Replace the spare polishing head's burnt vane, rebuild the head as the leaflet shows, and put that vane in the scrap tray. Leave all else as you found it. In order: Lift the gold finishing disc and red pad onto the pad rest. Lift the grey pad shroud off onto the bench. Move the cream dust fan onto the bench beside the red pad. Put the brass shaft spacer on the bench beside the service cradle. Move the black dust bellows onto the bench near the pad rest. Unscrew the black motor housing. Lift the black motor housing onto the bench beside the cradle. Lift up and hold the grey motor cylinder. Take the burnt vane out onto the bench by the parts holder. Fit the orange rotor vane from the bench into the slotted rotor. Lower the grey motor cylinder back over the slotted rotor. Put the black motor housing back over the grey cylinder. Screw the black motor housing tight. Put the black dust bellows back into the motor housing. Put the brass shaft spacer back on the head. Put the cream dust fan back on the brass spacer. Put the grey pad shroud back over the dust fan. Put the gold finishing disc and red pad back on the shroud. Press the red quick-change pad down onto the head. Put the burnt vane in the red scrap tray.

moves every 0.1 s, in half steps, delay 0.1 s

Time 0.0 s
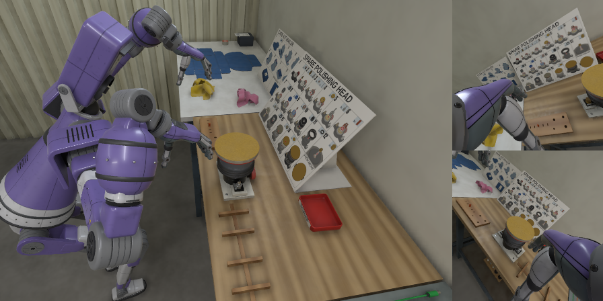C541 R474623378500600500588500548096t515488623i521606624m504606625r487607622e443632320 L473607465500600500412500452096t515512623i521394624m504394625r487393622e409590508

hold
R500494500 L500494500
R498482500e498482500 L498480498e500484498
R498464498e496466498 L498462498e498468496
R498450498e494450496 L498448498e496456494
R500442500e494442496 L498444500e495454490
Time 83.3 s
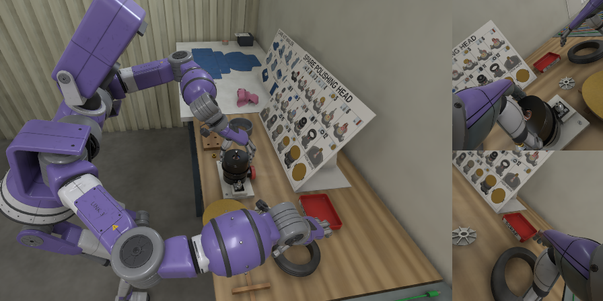C541 R552668342498600503587500549096t515465608i521628608m504629610r488629606e462625308 L511655413500600499401500487080t515500625i522405626m504405625r487410621e461603482

Re500502500 L500502502502380502500i498518501e522492390
L500502502502382502500e511486391
L500502502500382502500
L500500500500402502500e504516416
L500502500500446502500t500472499m501508500
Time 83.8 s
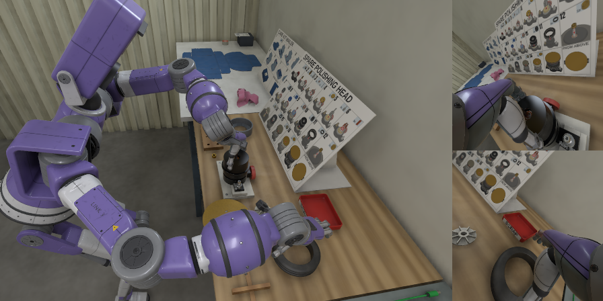C541 R552668342498600503587500549096t515465608i521628608m504629610r488629606e462625308 L511655414501600500462500407080t516500625i521405626m503405625r487410621e466602456

hold
L498500502500498500500
hold
hold
L500490500
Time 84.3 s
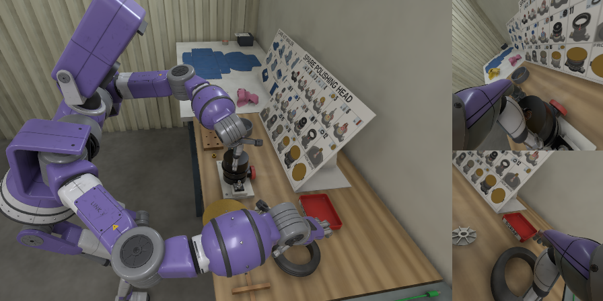C541 R552668342498600503587500549096t515465608i521628608m504629610r488629606e462625308 L511655414500600500486500401080t516500625i521405626m504405625r487410621e466603450

L500478500500506500500e496480503
L500470500500516500500e495470509
L498466500498526500500
L500460500498532500500
L500458502500534500500
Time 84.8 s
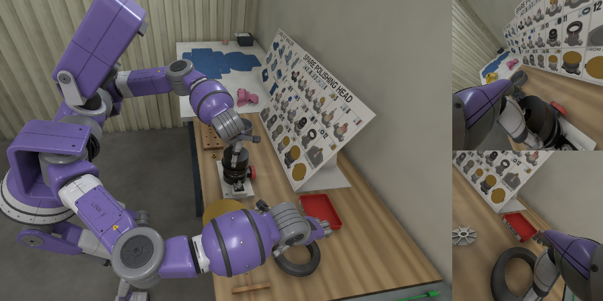C541 R552668342498600503587500549096t515465608i521628608m504629610r488629606e462625308 L511651414500600500476500403080t516500625i521405626m504405626r487410621e465599452

L500458500500534500500
L500460500500536500500
L500460500500536500500e487460527
L500460500500536500500e483454526
L500458500500536500500e483458526
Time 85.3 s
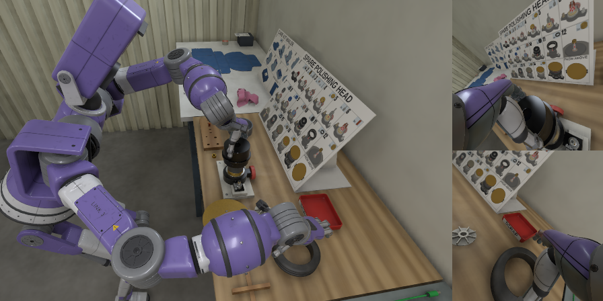C541 R552668342498600503587500549096t515465608i521628608m504629610r488629606e462625308 L511641414500600500447500415080t516500625i521405626m504405626r487410621e463591459

L498460500500536500500e486472529
L500460500500536500500e486476531
L500464500498532500500t499473499i500518501m501509500e488482529
L500470500498526500500e491486523
L500478500500518500500
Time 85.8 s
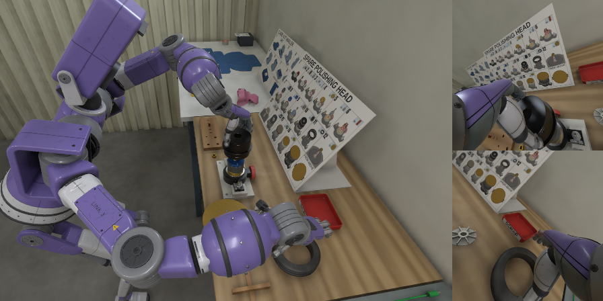C541 R552668342498600503587500549096t515465608i521628608m504629610r488629606e462625308 L511631414500600500424500436080t515500625i521405626m504405626r487410621e459583466

L500486500500510500500
L500492500500506500500
Lt502473499
hold
hold
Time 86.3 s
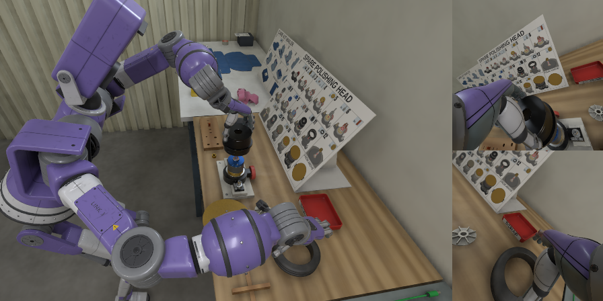C541 R552668342498600503587500549096t515465608i521628608m504629610r488629606e462625308 L512628414500600500418500443080t514500625i522405626m504404626r487410621e458582468

Rt500501501i500499502
Rt500505505i501494506m500497503r500491505
Rt503511510i502488511m501490509r499455509
Rt499518513i502482513m502482513r501421486
Rt502517510i502487508m502481512r502426463 Lt503473500i498518501
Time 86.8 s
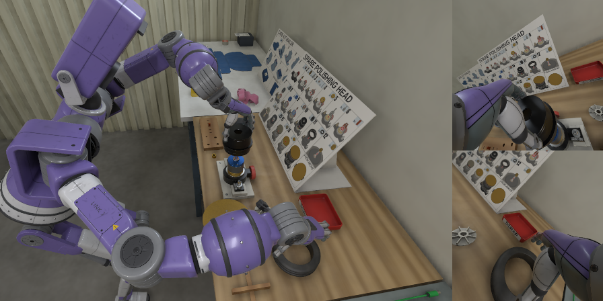C541 R552668342498600503587500549096t516470613i522623614m504625613r487615613e462625308 L512628414500600500418500443080t514500625i522405626m504404626r487410621e458582468

Ri501488505r502458456
Rt500506502
Ri500497502r501498490
Rr501499494
R498496502t499508502i500492502m500497501 L500494502500502500500
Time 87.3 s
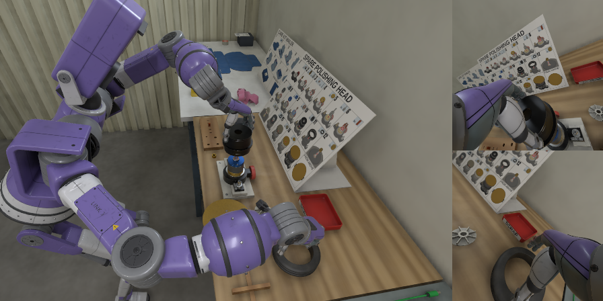C541 R552668342498600503587500549096t516488623i524606624m506607625r490541570e462625308 L512628414500600500418500443080t516500625i521405626m504405626r487410621e458582468

R492482513t499511501i500486501m500491500 L501482510500508500500t501472499
R482462530i500486501m500488500r500500499 L503472523500518500500
R469450555t500506500i500495500m500489500 L508486547500526500500
R459446574498500500500t500506500i500497500m500495500 L512510568500534500500
R454450583t500502500i500499500m501500500 L513534578500536500500e478532594
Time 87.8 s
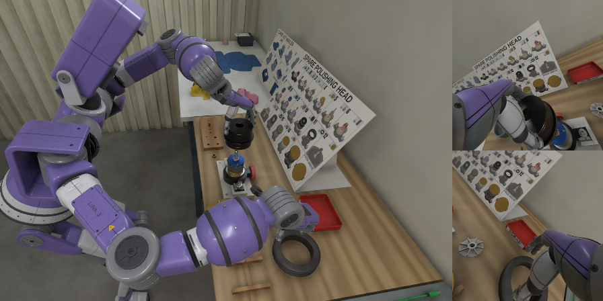C541 R548661350498600503587500549079t515499624i524592625m506594625r490540566e461623307 L513626420500600500410500455080t516500625i521405626m504405626r487410621e457582475

R451450587t500508501i500495500m500498500r500500499 L513544576500538500500e472536593
R449456586500500500500t500501500i500499500r500501500 L512552570500538500500t500473499e471542585
R449458588t500505500i500498500r500500499 L512554566500538500500e470544577
R447462590500500500500t500498500i500501500m500498500r500500501 L512558566500538500500e469548571
R448462592i500501500 L512558564498538500500e468548563
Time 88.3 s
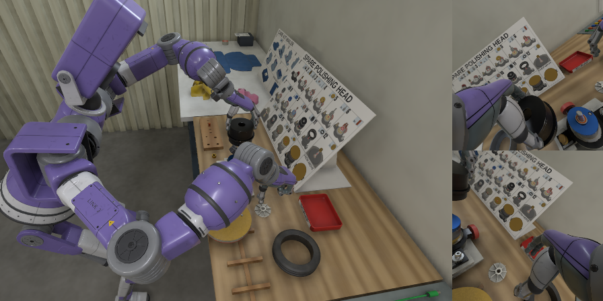C541 R535649372499600502587500549070t515505624i524589625m506592625r490540565e462619308 L516639439500600501401500488080t516500625i521405626m504405626r487410621e450592497

R449466588498500500500t500498500 L511560560498536500500e467548556
R449466588 L511562556500536500500e468546548
R449468590 L510564554500536500500e473546539
R449474590 L508568549500536500500e474542533
R449476590 L508560537500530498500t500474500i500518501
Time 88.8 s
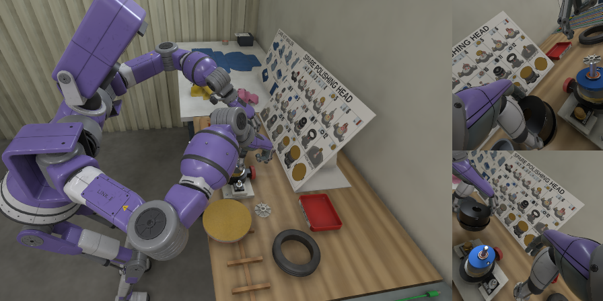C541 R522640395500600501587500549072t515504624i524590625m506590625r490540566e470615317 L519656453499600500402499521080t516500625i521405626m504405626r487410621e442604511

R447484590498498500500 L505556523500524498500
R459498570 L501538508
R474510545500500500500 L500522504500504500500
R485512522 L500510500t501472499
R493506509 L500502498
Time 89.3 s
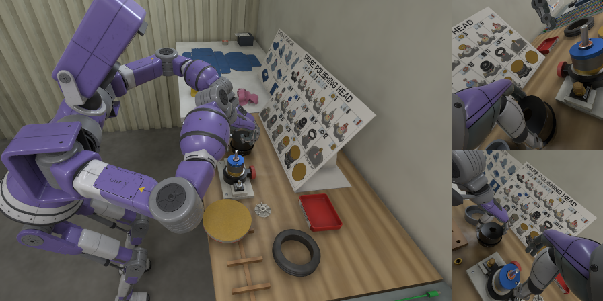C541 R512639413500600500587500549072t515504624i524590625m506590625r490540566e476613329 L520667458500600500406500535080t515500625i522405626m504405626r487410621e440611515

R498502504
hold
hold
hold
R502522500 L500504500t501486501i499509501m500505500
R502544502 Lt501500500i500501500m500501500
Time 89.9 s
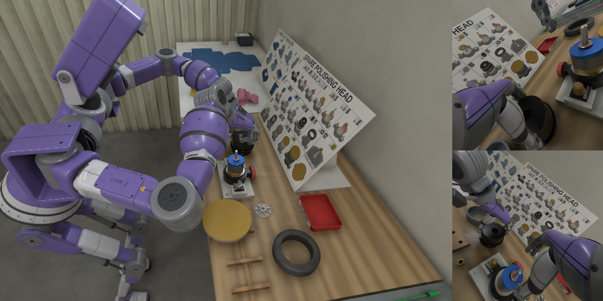C541 R511639414500600500587500549072t515504624i524590625m506590625r490540566e477613330 L520667458501600500406500535080t515500625i522405626m504405626r487410621e440612515

R502558500e497524494 Lt500501500i500499500m500499500r500499500
R502558500500500498500e495522489 Lt500501500i500498500m500498500r500498500
R500560500 Lt500501500i500498500m500497500r500497500
R500560500 L500498500t500502500i500498500m500497500r500496500
R500546500 L500478500t500508499i500496500m500492500r500490500
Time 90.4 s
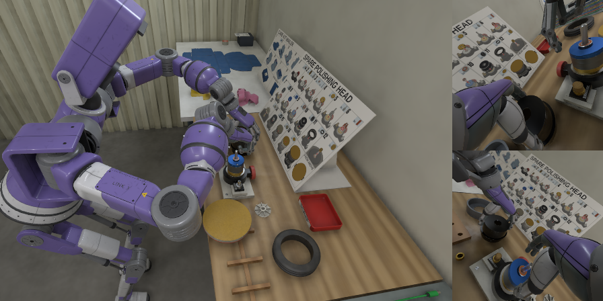C541 R512651414500600500587500549072t515504624i524590625m506590625r490540566e476619329 L520667458500600500406500535085t515503624i522402625m504403626r487409621e440612514

R500534500 L500454500t500508499i500493499r500487500
R500516500e498508498 L500434500t500506499m500494500e498466498
R500508500t500502500i500497500m500497500 L500426500r500494500
Rt500505500i500495500m500495500 L500432500r500498500
Ri500495500m500495500 L500450500
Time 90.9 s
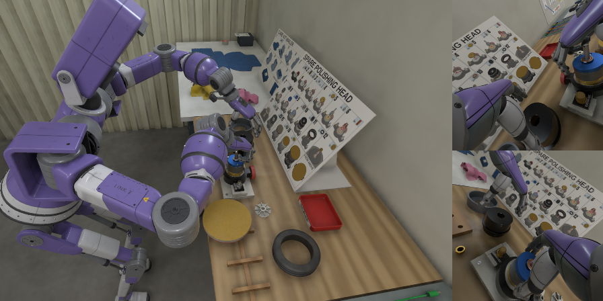C541 R512660414501600500587499549071t515504624i524589625m506590625r490540566e476623328 L520655458501600500406500535096t515512623i522394624m504394626r487394622e439606514

R500500500t500505500i500495500m500495500 L500470500
Rt500504500i500495500m500495500 L500486500
Rt500504500i500495500m500495500
Rt500499500i500495500m500495500
Ri500495500m500495500
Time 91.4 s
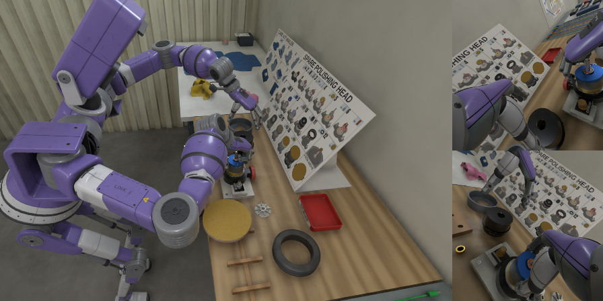C541 R512661414501600500587500549057t515509624i524581625m506582625r490540566e475623328 L520648458500600500406500535096t515512623i522394624m504394626r487393622e439604514

Ri500495500m500495500
Ri500499500m500495500
Rt500504500i500499500m500499500
Rt500511500i499496500m500496499r500500498
Rt501517499i499492499m500493498r500500497
Rt501518498i499491498m500491497
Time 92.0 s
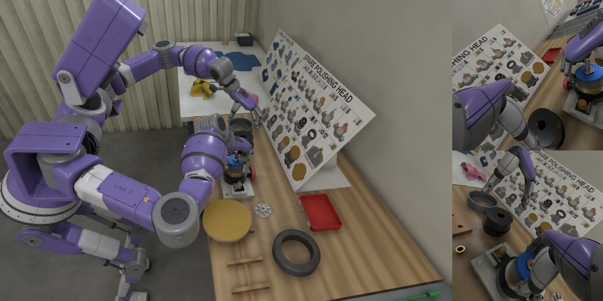C541 R512661414501600500587499549053t515509624i524577626m506577626r490540566e476623328 L520648458500600500406500535096t515512623i522394624m504394626r487393622e439604514

Rt501519498i499489498m500490497r500500497
Rr500500497
hold
Rr500500497 Li499500500
Lm500507500r500502500
Rr500501497 Li497500500m500531495r500520501
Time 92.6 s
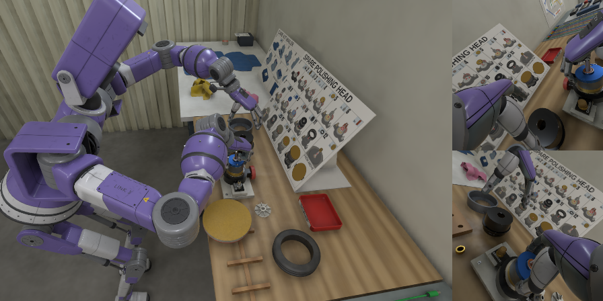C541 R512661414500600500587500549051t515510625i524576625m506576625r490540560e476623328 L520648458500600500406500535096t515512623i521394624m504394626r487393622e439604514

Li495500500m501555474r501552487
Li495500500m502551456r503563457
Rr500501498 Lm501530459r503543447
Lm501509474r502515460
Lm501502490r501502486
